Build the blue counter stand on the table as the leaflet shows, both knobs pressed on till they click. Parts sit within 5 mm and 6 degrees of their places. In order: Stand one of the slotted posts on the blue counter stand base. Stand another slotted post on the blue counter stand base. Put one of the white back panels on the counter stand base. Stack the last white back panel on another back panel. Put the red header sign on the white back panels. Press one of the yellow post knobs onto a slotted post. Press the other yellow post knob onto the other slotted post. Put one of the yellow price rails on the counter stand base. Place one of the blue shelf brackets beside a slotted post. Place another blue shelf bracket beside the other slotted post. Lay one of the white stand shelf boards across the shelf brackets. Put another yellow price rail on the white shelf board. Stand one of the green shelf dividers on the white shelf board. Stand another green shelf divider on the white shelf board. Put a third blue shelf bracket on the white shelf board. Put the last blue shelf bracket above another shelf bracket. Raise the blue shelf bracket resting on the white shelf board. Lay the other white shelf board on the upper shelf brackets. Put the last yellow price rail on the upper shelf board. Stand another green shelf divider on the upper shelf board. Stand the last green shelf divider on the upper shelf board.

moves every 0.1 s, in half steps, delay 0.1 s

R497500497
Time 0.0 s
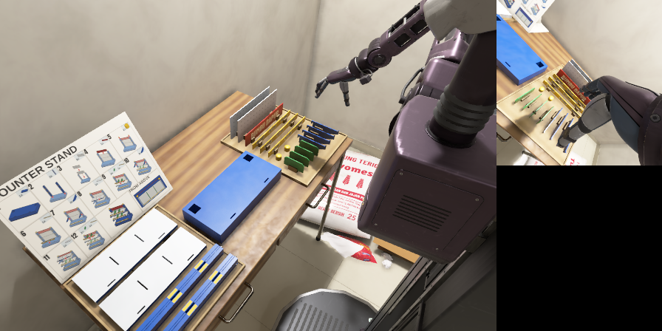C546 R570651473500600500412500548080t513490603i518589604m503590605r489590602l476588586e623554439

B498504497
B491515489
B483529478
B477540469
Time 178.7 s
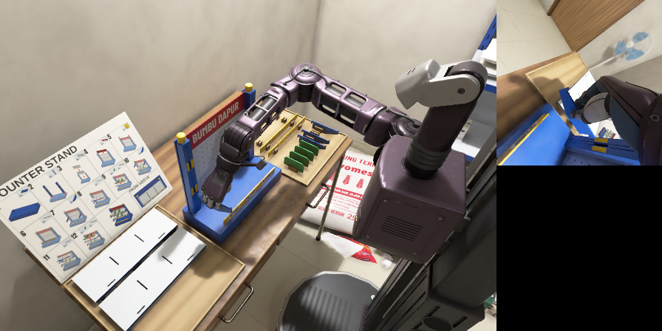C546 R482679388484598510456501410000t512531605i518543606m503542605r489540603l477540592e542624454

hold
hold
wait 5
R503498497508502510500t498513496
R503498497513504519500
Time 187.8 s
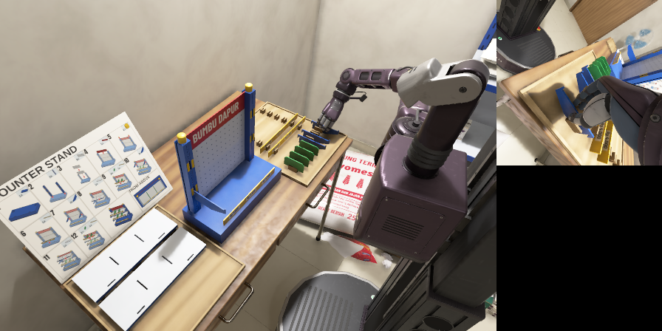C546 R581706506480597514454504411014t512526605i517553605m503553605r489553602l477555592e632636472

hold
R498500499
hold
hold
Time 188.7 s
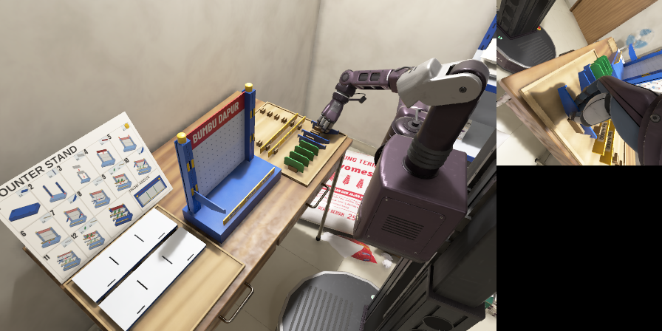C546 R581708506480597514454504411007t512530605i517549606m503550605r489550602l477551592e631636472

Rt500501500i500494500m500495500r500495500l500494500
Rt500500499m500495500r500495500
Rt501506498i500497499m500500499r500495500l501496499
Rt501511497i500497498m500501499
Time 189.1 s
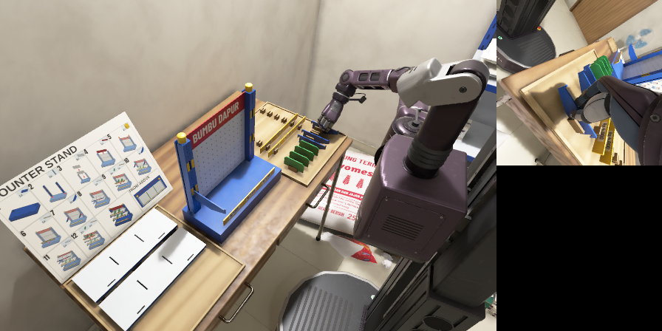C546 R581708506480597514454504411001t512531605i518545606m503544605r489544602l476544592e631636472

hold
Rt500508498i500496498l500499500
Rr501498499
Rt500509497i499494498m500499500r501497499
R499492497t501511497
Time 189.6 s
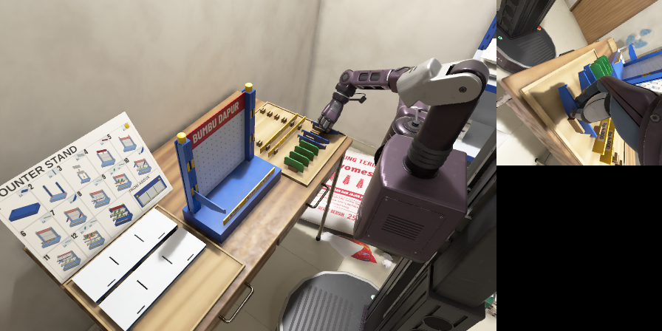C546 R581708506480597515454504411000t513533605i518545606m503545604r489541603l477541592e631636472

R499484497t501511496r500498499
R499472497r500498499
R498464495t500510496
R489464486i500493498r501497498
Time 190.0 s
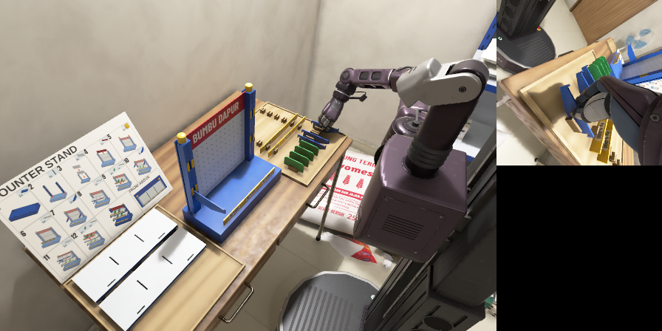C546 R581705506480597514454504411000t513533605i518546606m503545605r489541603l477541592e632636471

R478468475
R460466458
R446460440i499493497r500499499
R434456428
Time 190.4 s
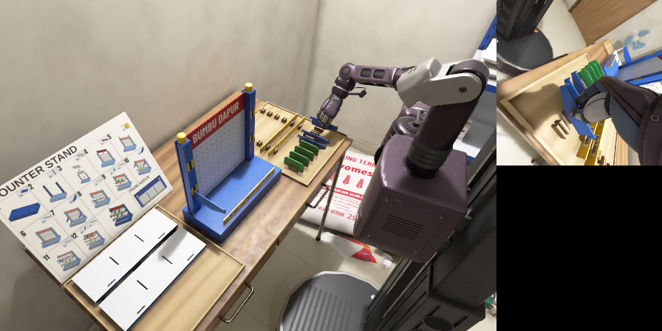C546 R577698501480597515454504411000t513533605i518546606m503544605r490541602l477541592e635635470

R428456421
R424458420501500503500
R425464418
R426470416500498504500
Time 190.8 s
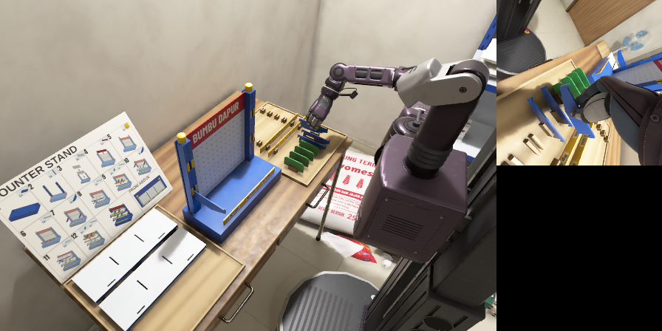C546 R563690486480597515454505411000t513533605i518546606m503544605r489541602l477541592e636634469

R425474413
R425478413
R425482413500500504500
R426484412
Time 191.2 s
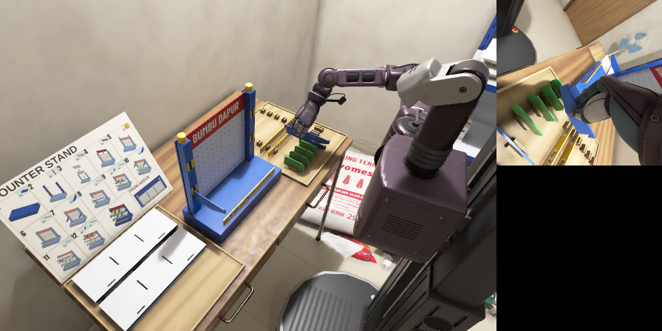C546 R548684469479596516455504411000t513533605i518546606m503544605r489541602l477541592e629633473

R428482412500498504500
R430480418
R435480425
R450484445499500502500
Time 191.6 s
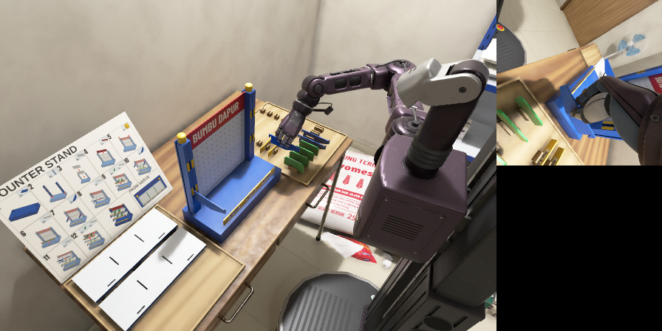C546 R533681452476596516456504411000t513533605i518546606m503544605r489541602l477541592e616632477

R465488467
R478494486
R487500501
R491502505t499509497m501499499
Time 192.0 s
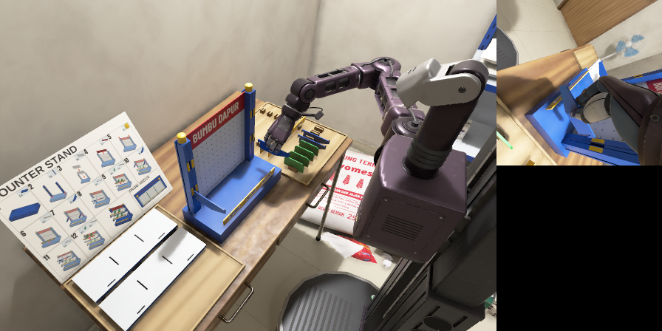C546 R525679444476596516456503410000t513533605i518546606m503544605r489541602l477541592e606631479

R494502504
hold
hold
hold
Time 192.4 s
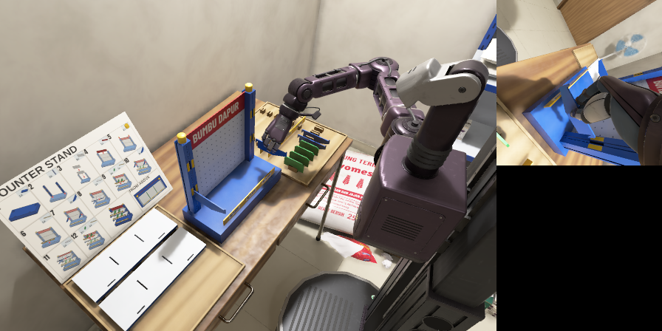C546 R523679445475596515456503410000t513533605i518545606m504544604r489541602l477541592e605632479

R494500504498498505500
R487500509495498506500
R483498512496498505500
R484498510
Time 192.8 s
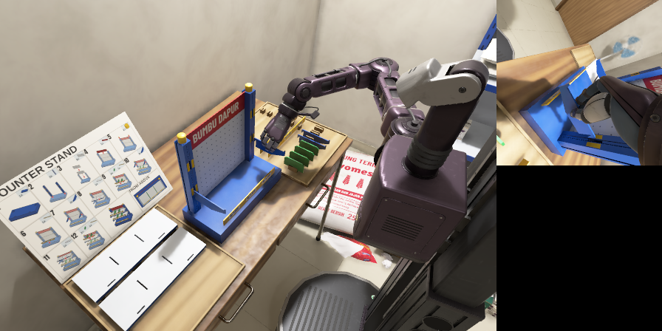C546 R522679447473595513456500410000t513533605i518545606m504544604r489541602l477541592e605632479

R485500509
R485500509
R489500506
R495502502
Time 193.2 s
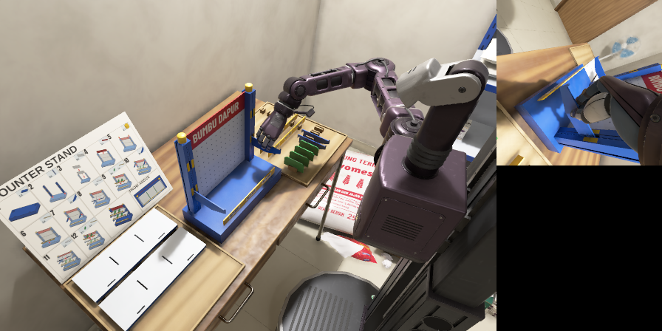C546 R519679449472595512457499410000t513533605i518545606m504544604r489541602l477541592e603632479

R498508499
R499514497
R501518498
R501516498502500501500
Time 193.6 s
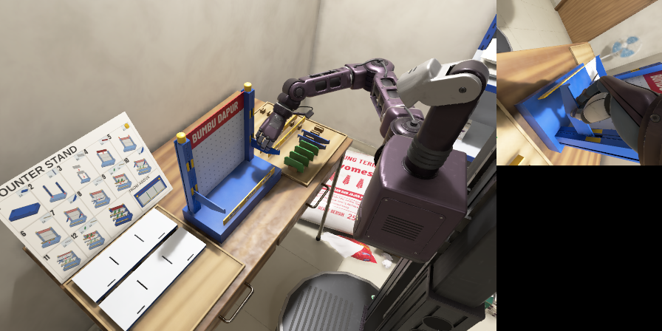C546 R518681449472595512457499410000t513533605i518545606m504544604r489541602l477541592e602633479

R501510498
hold
hold
hold
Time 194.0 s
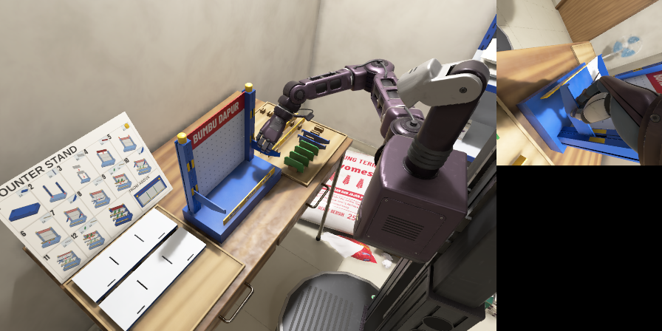C546 R519683449472595513457500410000t513533605i518545606m504544604r489541602l477541592e603633479

hold
R498500499t500505499i500497499r500499500
R498498499t501500500i500499500m500499500r500499500
Rt500498500i500502500m500502500r500502500l500502500
Rt500496500i500504500m500505500r500504499l500505500
Rt499493499i500508499m500508500r500509499l499512500
Rm500506501r500508500l500511500
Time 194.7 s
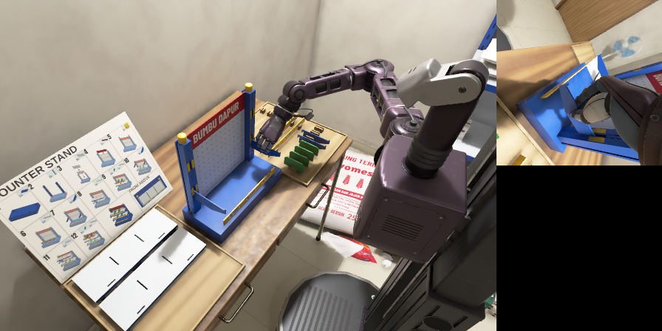C546 R518683449472595513457500410003t513531605i518547606m504546604r489543602l477543591e603633479

Rt500497500i500503500r500508501
Rl500504500
hold
Rl500501500
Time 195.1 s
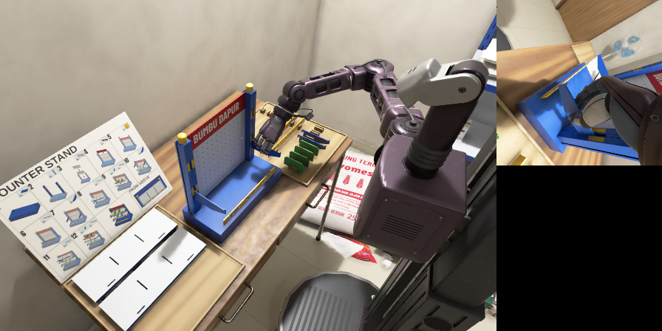C546 R518683449472595513457500410014t513526605i518553605m504552605r489552602l477554591e602633479

R499496497
R499488497
R501474498
R499460497500502500500
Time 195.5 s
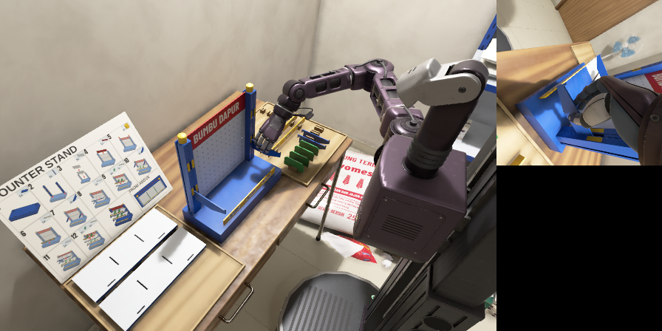C546 R518681449472595513457500410014t513526605i518553606m504552605r489553602l477555592e602633479

R494450493498508499500
R489444486496516500500
R478442477494524499500
R468448468494528499500
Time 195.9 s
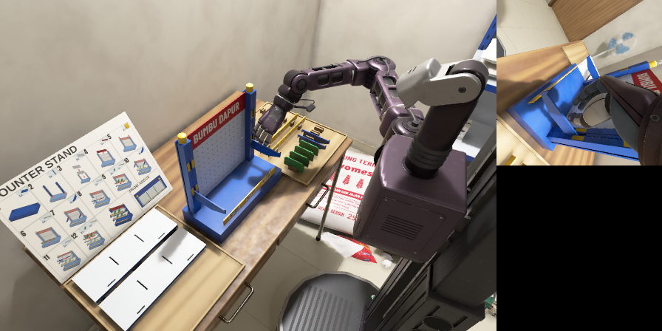C546 R517671448473595513450498413014t513526605i518553606m504552605r489553602l477555592e602631479

R469464466496524498500
R476480471496518500500e478484499
R489492482
hold
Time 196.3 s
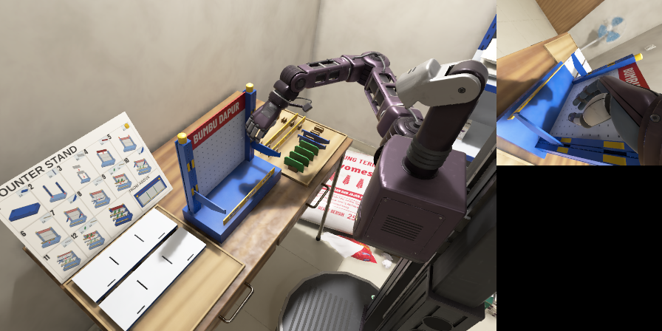C546 R511665442476596514437495422014t513526605i518553606m504552605r489553602l477555592e597627479

hold
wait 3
R500502500
hold
hold
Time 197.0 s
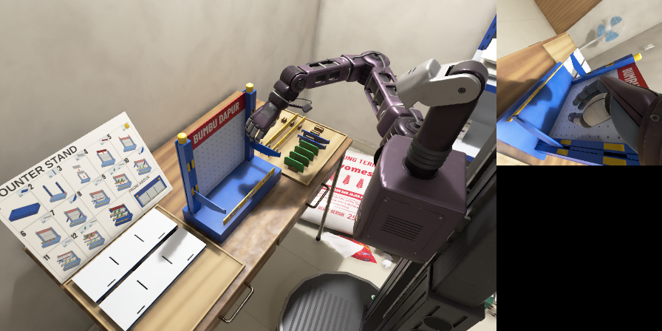C546 R512665442475596514437495422014t513526605i518553606m504552605r489553602l477555592e596627479

hold
B500502500
B499509500
B497518500
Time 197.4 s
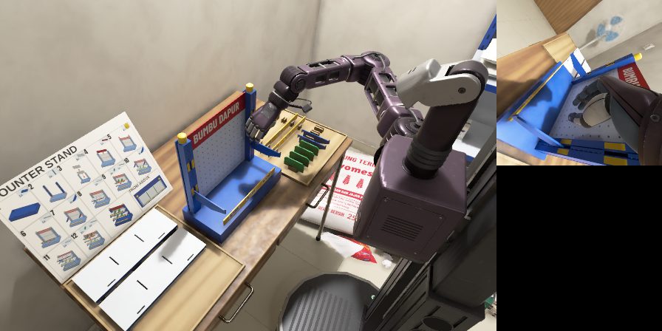C546 R511665442475596513437495422014t513526605i518553606m504552605r489553602l477555592e596627478

R500498491503500499500 B496528500
B495536500
B494544500
B493551500
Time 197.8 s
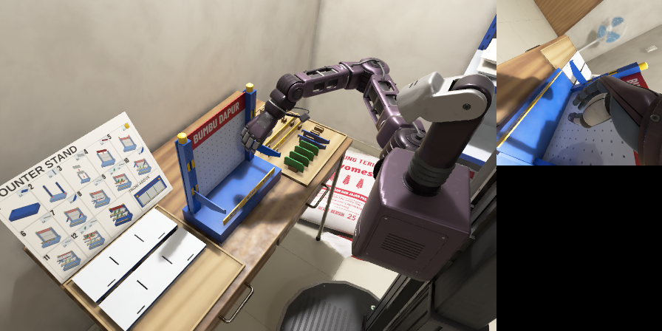C546 R508665429476596514437496422014t513526605i518553606m504552605r489553602l477555592e593627468

B492557500
B491562500
B490566501
B490568501
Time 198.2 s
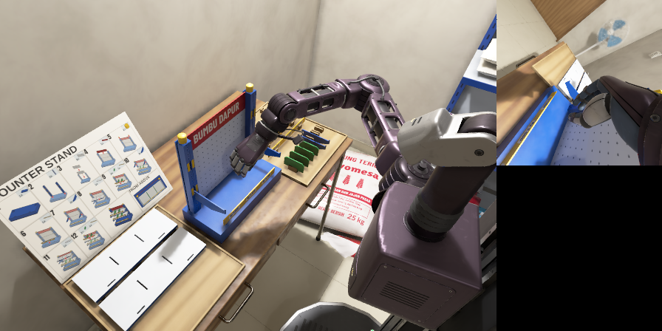C546 R501665404476596514437496422014t513526605i518553606m504552605r489553602l477555592e586627445

B490569500
B491569500
B491567500
B491565500
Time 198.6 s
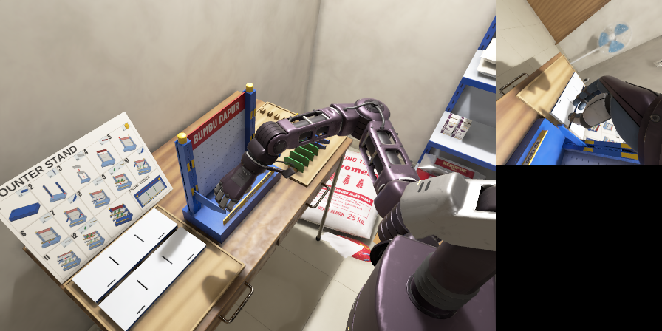C546 R492665375476596514437496422014t513526605i518553606m504552605r489553602l477555592e578627416

B491560500
B492556500
B493549500
R500500500 B494541500
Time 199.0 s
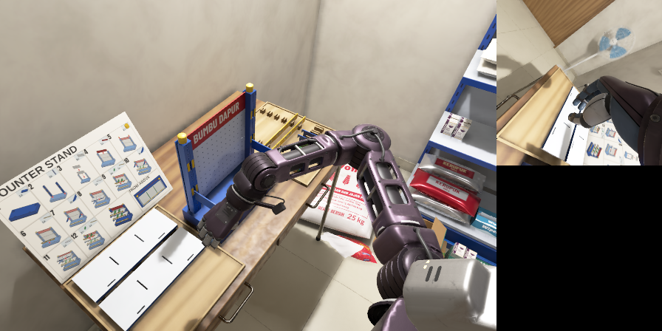C546 R485665350476596514437496422014t513526605i518553606m504552605r489553602l477555592e571627390

B495534501
B497525501
B498516500
hold
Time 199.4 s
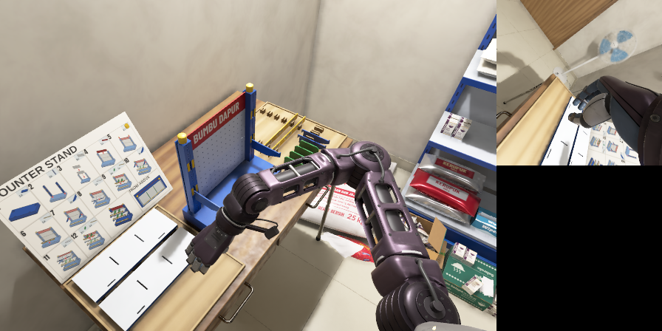C546 R481665337476596514437496422014t513526605i518553606m504552605r489553602l477555592e566627376

hold
hold
Rt500498500i500503500m499501500 B500501500
Rt499486502i500518501m499511502r500504501l500501500
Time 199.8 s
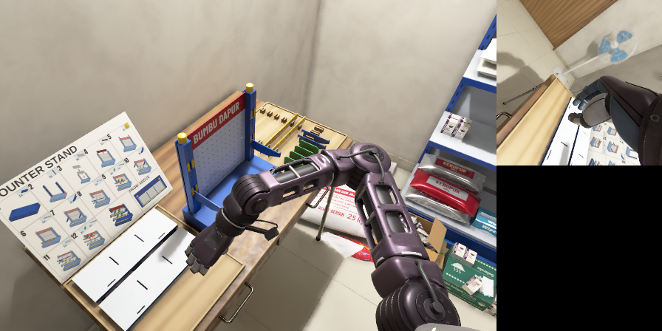C546 R481665337476596514437496422014t513526605i518553606m504552605r489553602l477555592e566627374

Rt499465498i500535497m499531500r500517502l499510501
Rt499454490i500547488m500547492r500540496l497526497
Rt499458483i500539484m500545485r500547488l496539487
Rt500474486i500524487r501539484l497536481
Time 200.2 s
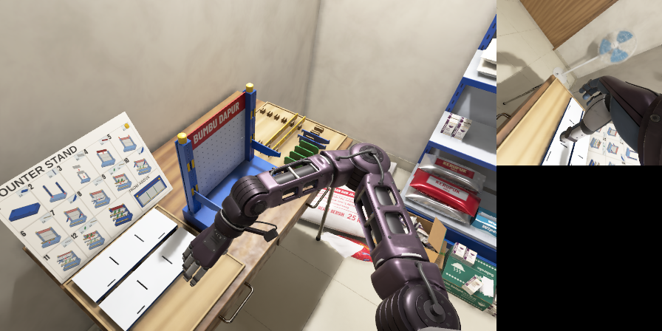C546 R481665337476596514437496422080t512488602i518594600m503590603r489581603l474573591e566627374

Rt501488491m500514491l499524482
Ri500504497r500509494l502511489
Rt501498497i500501499l502505494
R496502500500504500500t500504503i500497502m500497502r500496504l502499502
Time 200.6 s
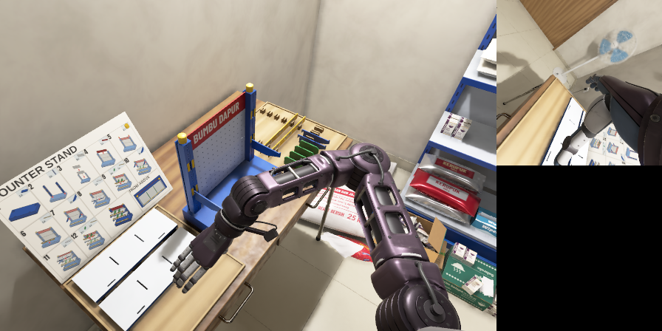C546 R481665337476596514437496422080t513469590i518610590m503610591r490610588l474604572e566627374

R488508503498512499500t500503502m500499501r500495504
R480518506496520500500t500502502i500495504m500496504l501498503
R472526509494530499500i500499500m501500500
R466528511492536499500t500503502i500498501m500499500
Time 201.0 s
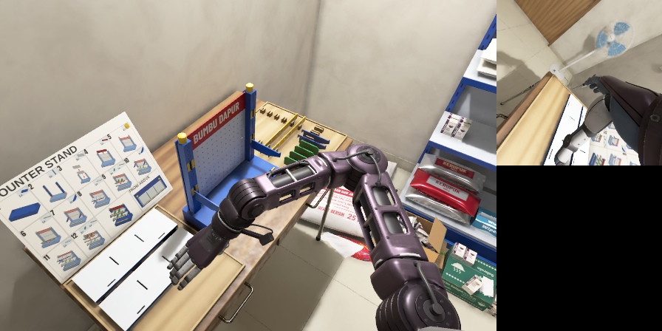C546 R478668338478596515430494429080t513472592i518606593m503608594r490606592l475602574e564627374

R464528512492538499500t500501501i499500500m500499500l500499501
R463530510492538499500t500501501i500498502m500498502
R465532510494540499500t500503502i500497502m500497502
R465530509494540499500t500499500i500501500m500501500
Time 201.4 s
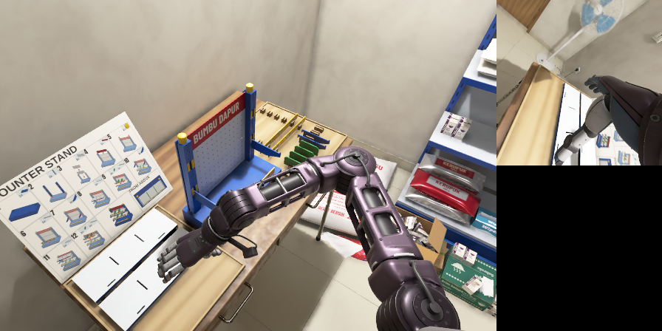C546 R471674340483598514413492451080t513474593i518605594m503606594r489606592l475601575e559629373

R465530509492540499500t500502502i500499501m500499500
R465530509492540499500t500499499i500501499m500501500
R465530509493540501500m500499501
R465530509493540501500t500499499i500501500
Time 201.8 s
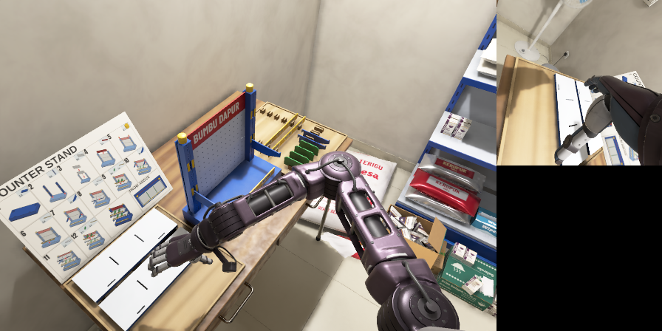C546 R465680343488598513404491474080t513475595i518604595m503606594r489606592l475601575e552632372

R465530510492538499500e463514490
R462532511492538499500e457510487
R462532511492540499500i500499500e458516486
R464530512494540499500e461524485
